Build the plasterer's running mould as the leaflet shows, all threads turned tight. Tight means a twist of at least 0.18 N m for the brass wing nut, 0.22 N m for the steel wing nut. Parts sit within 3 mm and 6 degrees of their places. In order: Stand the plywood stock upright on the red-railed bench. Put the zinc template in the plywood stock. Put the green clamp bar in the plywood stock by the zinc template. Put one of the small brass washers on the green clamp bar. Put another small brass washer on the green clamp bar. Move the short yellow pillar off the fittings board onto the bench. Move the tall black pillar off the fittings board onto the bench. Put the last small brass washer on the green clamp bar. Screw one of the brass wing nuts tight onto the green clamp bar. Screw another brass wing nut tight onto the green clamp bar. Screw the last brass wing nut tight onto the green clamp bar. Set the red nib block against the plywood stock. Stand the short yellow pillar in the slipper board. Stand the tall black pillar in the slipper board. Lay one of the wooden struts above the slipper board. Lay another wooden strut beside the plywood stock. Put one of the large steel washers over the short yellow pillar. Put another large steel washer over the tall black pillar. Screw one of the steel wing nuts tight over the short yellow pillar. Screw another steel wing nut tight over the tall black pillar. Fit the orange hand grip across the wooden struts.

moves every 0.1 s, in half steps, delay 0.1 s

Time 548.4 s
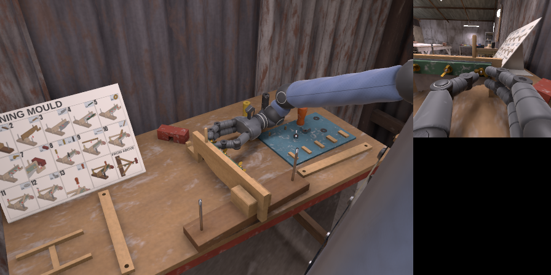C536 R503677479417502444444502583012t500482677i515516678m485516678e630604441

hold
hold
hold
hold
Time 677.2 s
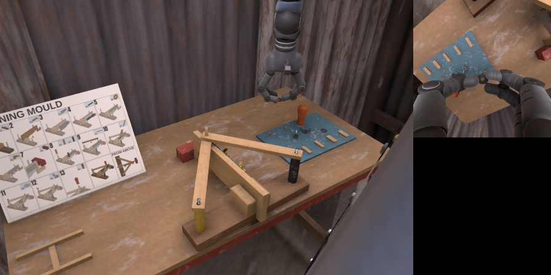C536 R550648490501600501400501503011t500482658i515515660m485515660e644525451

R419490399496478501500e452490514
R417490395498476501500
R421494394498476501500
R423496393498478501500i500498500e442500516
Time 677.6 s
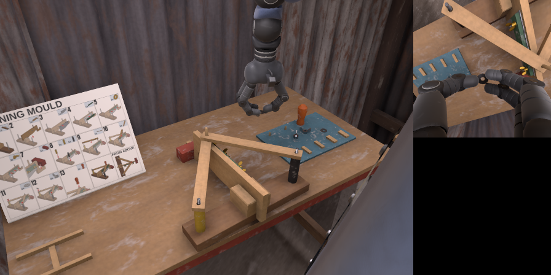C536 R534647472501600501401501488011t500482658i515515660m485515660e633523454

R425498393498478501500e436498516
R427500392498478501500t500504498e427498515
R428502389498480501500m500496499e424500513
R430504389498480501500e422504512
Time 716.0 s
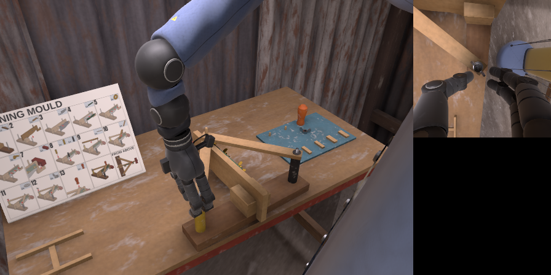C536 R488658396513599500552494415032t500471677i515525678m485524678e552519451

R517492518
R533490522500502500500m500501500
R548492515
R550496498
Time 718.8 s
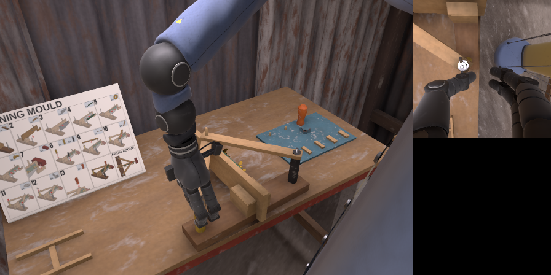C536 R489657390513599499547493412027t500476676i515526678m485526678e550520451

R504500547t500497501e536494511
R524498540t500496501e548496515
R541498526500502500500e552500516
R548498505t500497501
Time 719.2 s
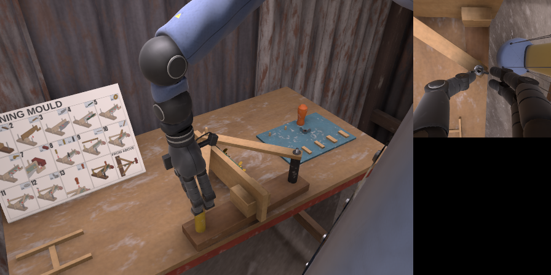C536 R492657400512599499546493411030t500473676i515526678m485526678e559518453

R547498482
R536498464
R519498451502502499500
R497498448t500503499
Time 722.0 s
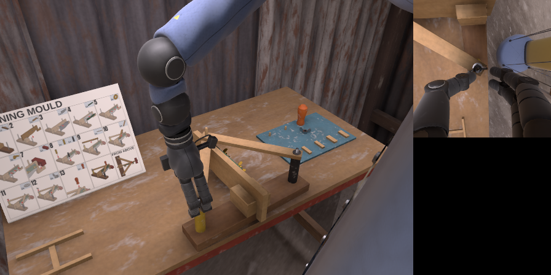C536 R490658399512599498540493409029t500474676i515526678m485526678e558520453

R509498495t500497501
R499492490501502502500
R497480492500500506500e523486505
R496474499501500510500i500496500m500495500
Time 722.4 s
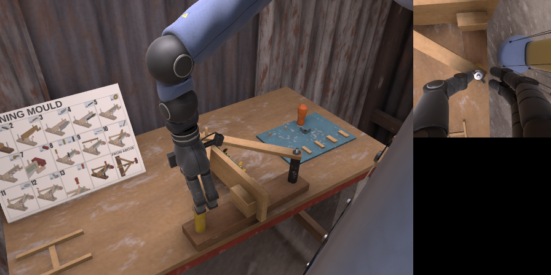C536 R491657399511599498539494408032t500471677i515526678m485526678e560518453

R485478505502500512500t500501499
R482488504502500512500i500496500m500495500
R492498501502500512500i500496500m500496500
R501502496501500510500t500502500i500501500m500501500
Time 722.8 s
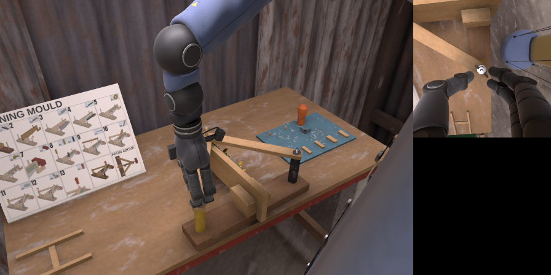C536 R489654400501600500540499408026t500472676i515521678m485520678e565517455

Rt500503500i500498500m500498500
R501498496t500504500i500498500m500499500
Rt500504500
Rt500504500
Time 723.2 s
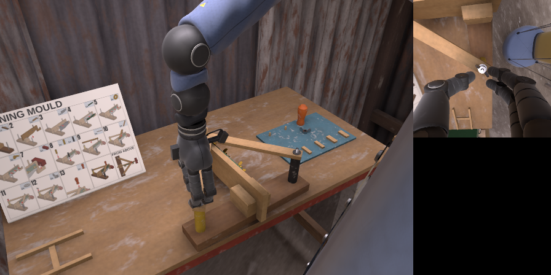C536 R489654400499600500540501408021t500475676i515519678m485519678e567518455

Rt500504500
Rt500499500m500499500
R501500497t500502500
Rt500501500
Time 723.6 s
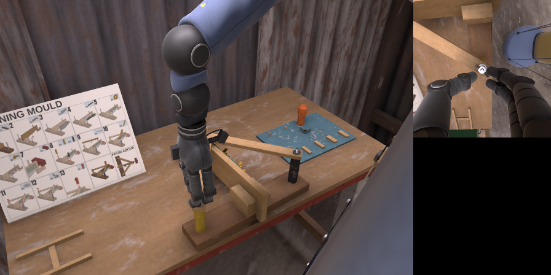C536 R489654400499600500540500408018t500478676i515519678m485518678e567518455

Rt500501500
Rt500501500
hold
R499496496500502500500
R499496498500512500500
R499498498500522500500
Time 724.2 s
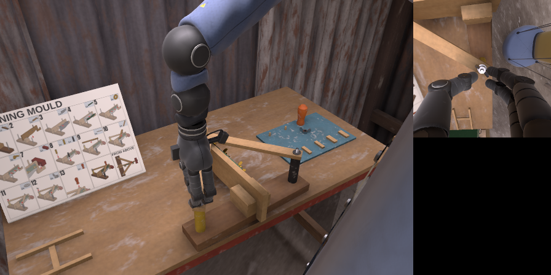C536 R489654400499600500537500407016t500480676i515519678m485518678e567518455

R499506498500528500500
R497512499500526500500
R497512499500516500500
R499510498500510500500
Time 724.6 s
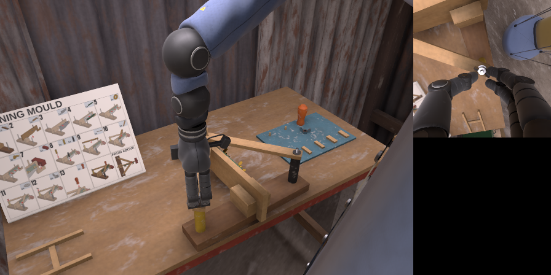C536 R489657400499600500520500402016t500480676i515519678m485518678e567521456

R500506500500540500500e505512502
R499502503500578500500
R499498503500598500500e515518506
R501498504500600500500
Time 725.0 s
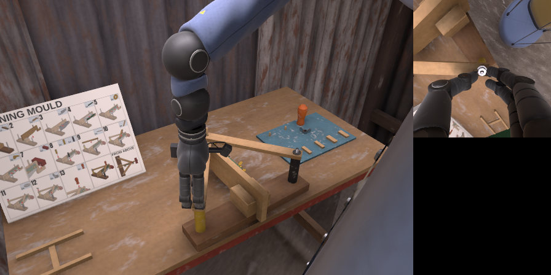C536 R489658401499600500472500404016t500480676i515519678m485518678e568524456

R503498503500600500500
R503498501498598501500e516520505
R504498501497596499500
R504498501497594499500
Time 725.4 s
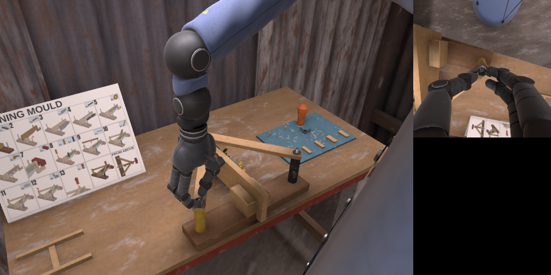C536 R490658402499600500415499447016t500480676i515519678m485518678e571528457

R502498499500564500500e511514502
hold
hold
R499498496t500501501i500500501
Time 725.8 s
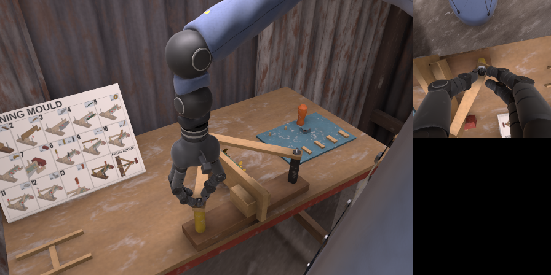C536 R490658402499600500404499473016t500479676i515518678m485518678e572529458

R499498496500504500500
R501498497500526500500
R503498497500554500500
R503498497500546500500
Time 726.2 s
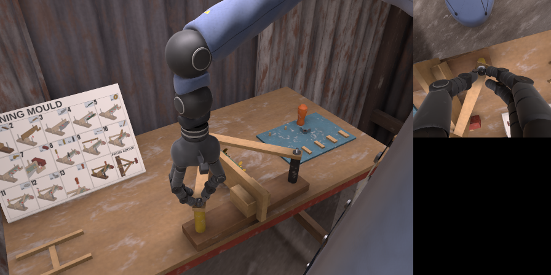C536 R491658403499600500400499496016t500480677i515519679m485518678e573531458

R501498497500522500500t500501499
R499498496t500501499i500500499
hold
R499498496500504500500e504500501
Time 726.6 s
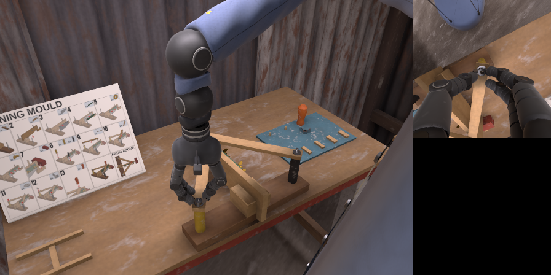C536 R491658403499600500400499500016t500480677i515519678m485518678e573532458

R501498497500526500500t500501499e507500502
R503498497500554500500i500499500
R503498497500548500500
hold
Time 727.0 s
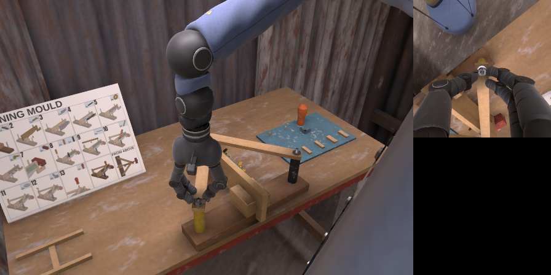C536 R491658402499600500404499527016t500480676i515519678m485518678e574532458

R501498497500506500500
hold
R499498496500500500500t500498500i500500499m500502500
R499498496500476500500
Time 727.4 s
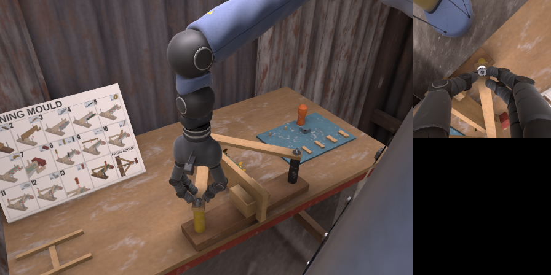C536 R491658403499600500404499527016t500480676i515519678m485518678e574533458

R497496497502450499500t500498500i500501500m500502500e497492499
R497480497502458499500t500498500
R497462497500482500500t500501500i500498500m500498500
R503444503500496500500t500504500i500495500m500495500e521462499
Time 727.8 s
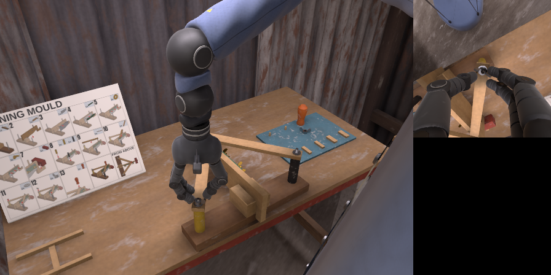C536 R490654403498600500400498501019t500478676i515520678m485520678e574529458

R511436509500496500500e534456501
R531440536501494502500t500504500i500496500e572464505
R554456566499492503500t500500501i500499500m500499500e610478506
R572478585497490503500t500500501i500499500m500499500e635496504
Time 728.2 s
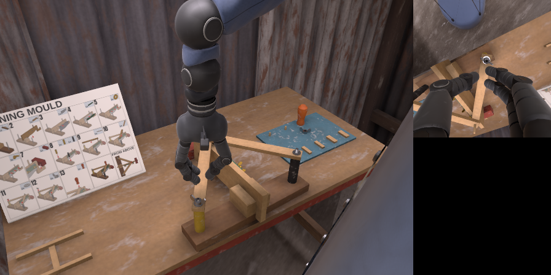C536 R497643411497600500400497497010t500483676i515515678m485515678e589521458

R577496594497488503500t500501500e637506499
R578506596499488504500e635514493
R575512595499486504500e627520488
R574516593499484504500e621520484
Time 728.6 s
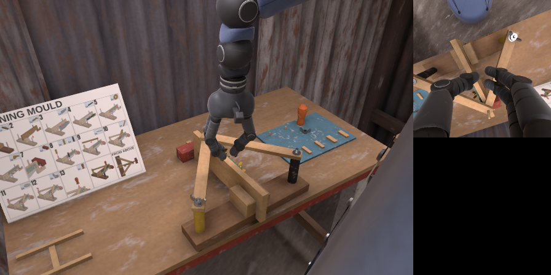C536 R514644432494600497401494487009t500483677i515515678m485515678e617523457

R576520592499484504500e616522479
R574522593500486506500e606526476
R575524595502484506500e597528475
R577526594502484506500e590524473
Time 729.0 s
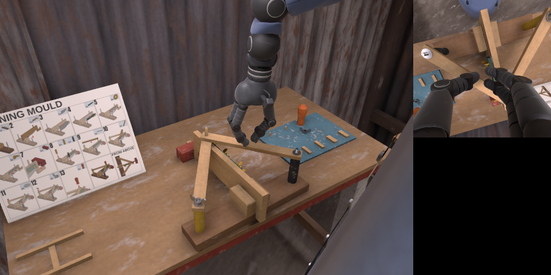C536 R531649452490599495404490475009t500483676i515515678m485515678e640527452

R574526591500484506500e576522474
R574526593502484506500e566518475
R574528593502484506500e560520477
R572530592503484508500e548520479
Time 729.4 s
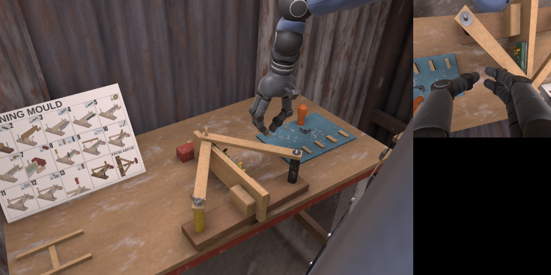C536 R550657475486599493409484463009t500483676i515515678m485515678e655531447

R574530591502486506500e535516484
R574532593502486506500e528516488
R572530592502486506500e519516493
R573536589504488505500e508514497
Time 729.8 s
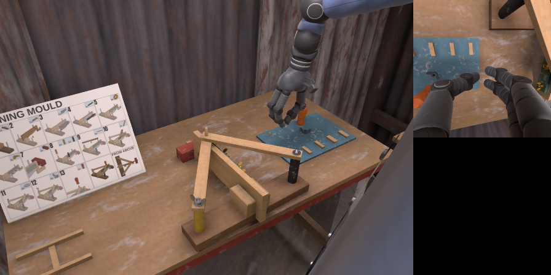C536 R564663493482598491413480454009t500483676i515515678m485515678e661534444

R573542589504488505500
R570542586503490503500
R563544578503492503500
R545542556503494501500
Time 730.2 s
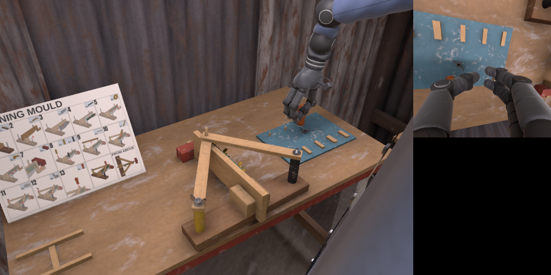C536 R579673512480597490418477447009t500483676i515515678m485515678e660539445

R526538533
R511522513
hold
hold
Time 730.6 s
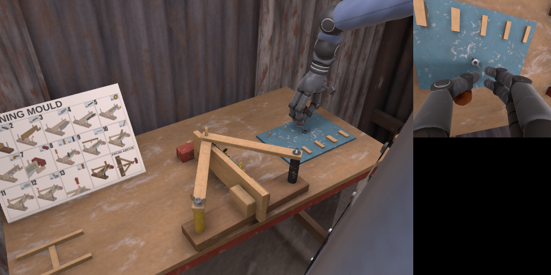C536 R583679517480597490419478446009t500483676i515515678m485515678e657541446

hold
hold
hold
R497496497
R497496497
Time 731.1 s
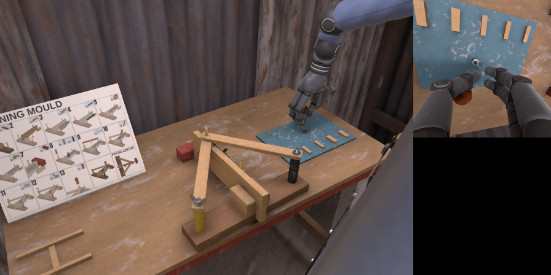C536 R583679517480597491419478446009t500483676i515515678m485515678e657541446

hold
hold
R503520497500510500500
R505542496502518499500
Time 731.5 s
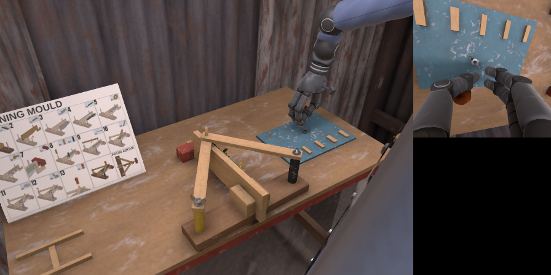C536 R583679517480597491418478447009t500483676i515515678m485515678e657542446

R503542497
R499526498
R499512496
Rt500504500i500496500m500496500
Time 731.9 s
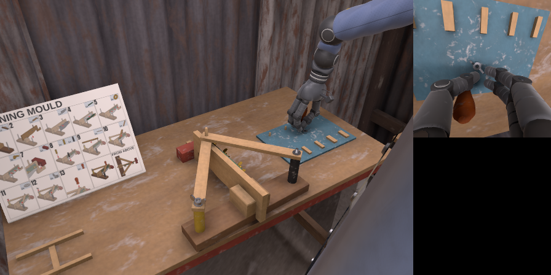C536 R583688517480598493415479453008t500484676i515515678m485515678e657546446

Rm500495500
Rt500504500i500495500m500495500
R499498498t500504500i500495500m500495500
Rt500504500i500495500m500496500
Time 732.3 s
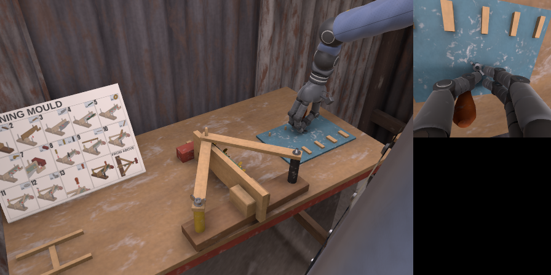C536 R583688517480598493415479453000t500488676i515510678m485510678e657546446

Rt500502499i500498499m500498499
Rt500505498i500496498m500496498
Rt500509496i500493496m500494497
Rt500509496i500492496m500494497
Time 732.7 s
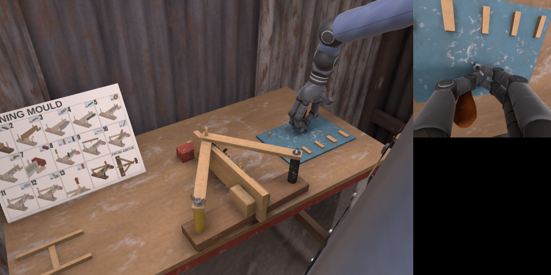C536 R583688517480598493415479452000t500491676i515508678m485505677e657546446

Rt500509496i500491496m500494497
hold
R501494497m500495498
hold
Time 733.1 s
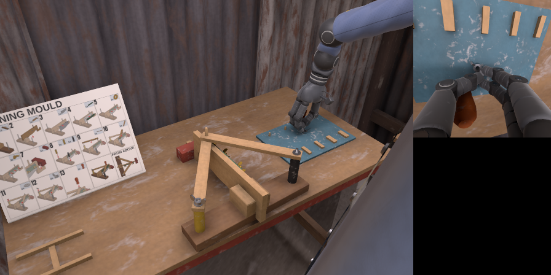C536 R583688517480598493415479452000t500492675i515508677m485504676e657546446

hold
hold
R501480496
R501462496
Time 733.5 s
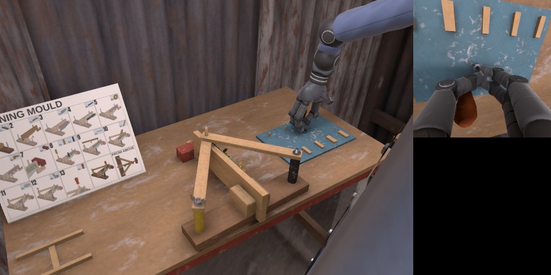C536 R584687517479598493415479452000t500492675i515508677m485504676e658545446

R498450494500498500500
R495446487500494500500e504478499
R484440465500488500500
R475436439501480497500
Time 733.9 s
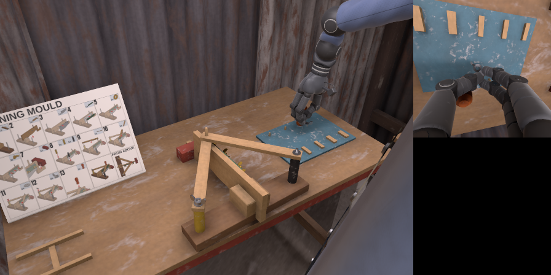C536 R582674512480598492418479447000t500492675i515508677m485504676e662540444

R466436419501472497500
R460440408501466496500
R458444402501462496500e499478498
R457448401499460496500e496474501
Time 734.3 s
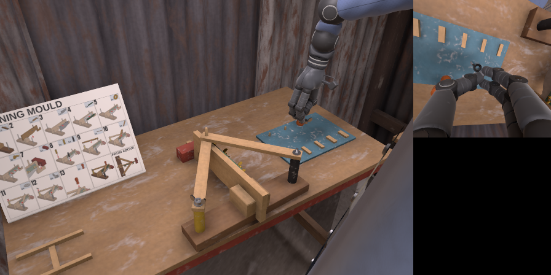C536 R573662493485598490433482428000t500492675i515508677m485504676e666535441

R460452402497460497500e491478503
R455452401497458497500e486478507
R457454399497458499500e486482507
R456454397497460499500e478480510
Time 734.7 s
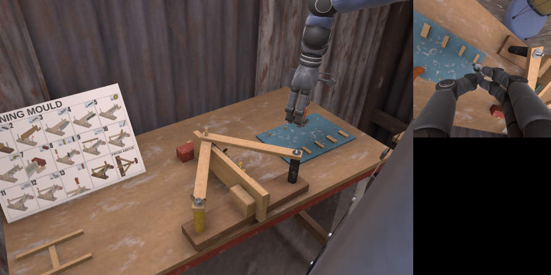C536 R565654475489598486455483413000t500492675i515508677m485504676e665530442

R456460397496462499500e472482512
R455464399496464499500
R457472401496470499500
R460482408496474499500
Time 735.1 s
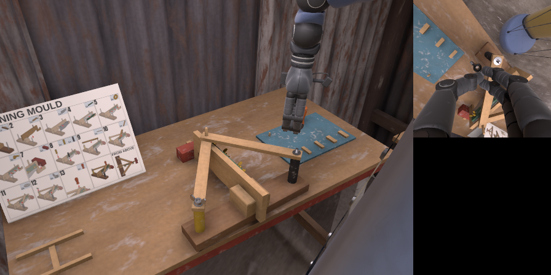C536 R556646453494598483478482404000t500492675i515508677m485504676e660526444

R472502431496484499500
R481516458497492499500
R493514479
R497504492e501500502
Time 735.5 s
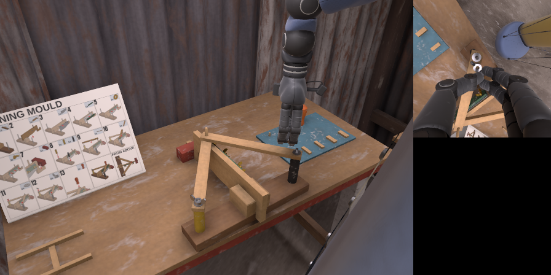C536 R552648444497598481486481403000t500492675i515508677m485504676e655526446

Re502496499
hold
hold
R517498494503500501500
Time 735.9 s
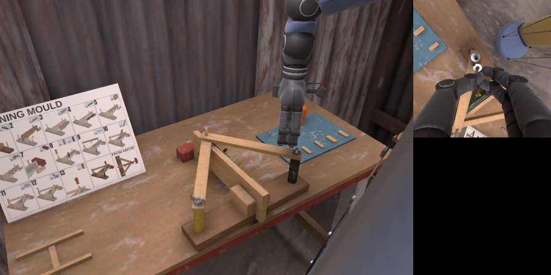C536 R552648443496598481486480403000t500492675i515508677m485504676e655526446

R531502491
R523504492
R505506496
R496508499
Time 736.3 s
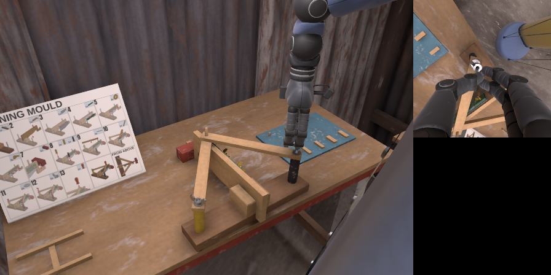C536 R556650443495598482486481403000t500492675i515508677m485504676e659527444

R496508499
R499506496
R501504496
R499502496
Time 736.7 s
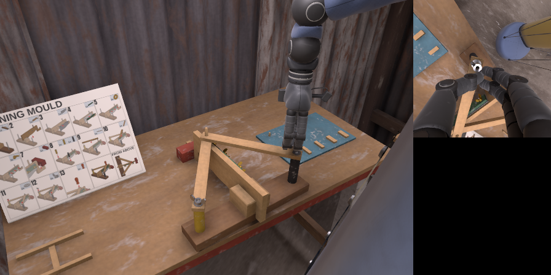C536 R556652443496598481486481403000t500492675i515508677m485504676e659528445

R497500497
R497500499
R500500500
R502500499
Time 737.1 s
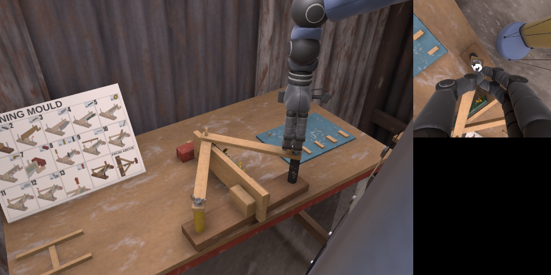C536 R555653443496598481486481403000t500492675i515508677m485504676e658528445

R503500497
R502500493
R501500491
R498500494
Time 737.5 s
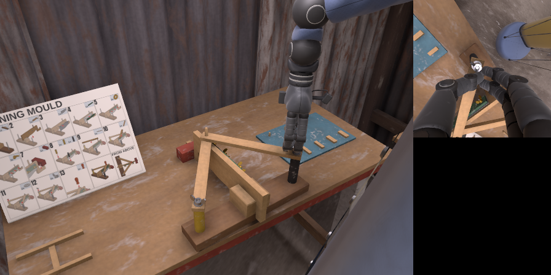C536 R556653443496598482486481403000t500492675i515508677m485504676e659529445

R496500495
R497502497t500506497i500493497m500496499
R499504498t500504498i500494498m500498499
hold
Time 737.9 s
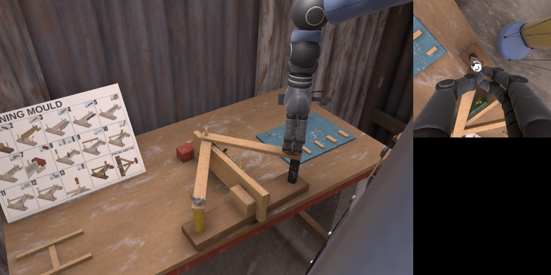C536 R556654443496598481486481403000t500492675i515508677m485504676e658529445

R499500498t500505498m500497499
Rt500507497i500493497m500496498
Ri500492497m500495498
Rt500506498i500494498m500496499
Rt500502499i500498499m500499499
Rt500499500i500501500m500501500
Rt500497500i500502500m500503500
Rt500496500i500503500m500504500
Rt500495500i500504500m500505500
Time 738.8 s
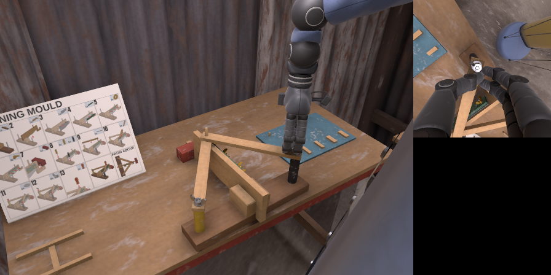C536 R556655443496598481486481403000t500491675i515510678m485506676e658529445

Rt500485501i500513500m500514501
Rt500479501i500515500m500516501
Rt500481501i500511500m500513501
Rt500494501
